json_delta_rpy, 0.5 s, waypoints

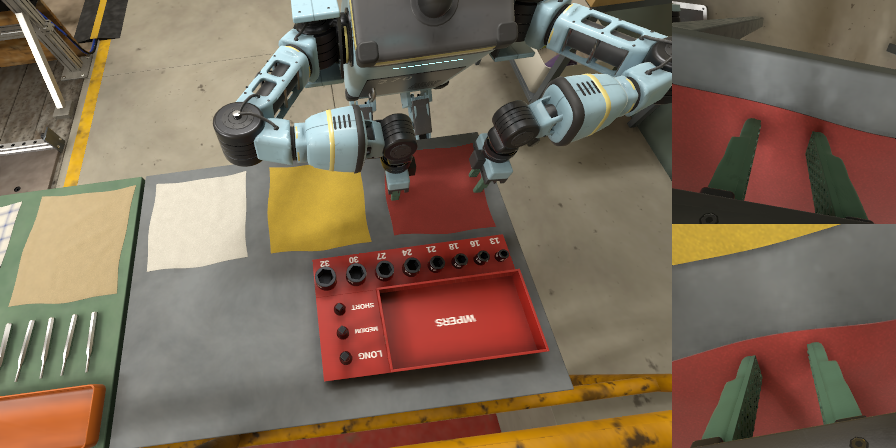R 405 -106 14, 0 7 -100, -100 5 1, 36. L 416 106 14, 1 -5 -100, 100 -5 1, 36. Base. Camera 829 -268 775, -42 0 -91, 13 99 -6

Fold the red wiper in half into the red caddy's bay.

{"right": {"position": {"x": 0.0, "y": 0.0, "z": -2.0}, "rotation": {"roll": 0.0, "pitch": 0.2, "yaw": 0.0}, "grip": 0.18}, "left": {"position": {"x": -0.3, "y": 0.1, "z": -2.1}, "rotation": {"roll": -0.4, "pitch": -0.3, "yaw": 0.0}, "grip": 0.19}, "base": {"forward": 0.1, "left": -0.3, "turn_left": 0.0}}
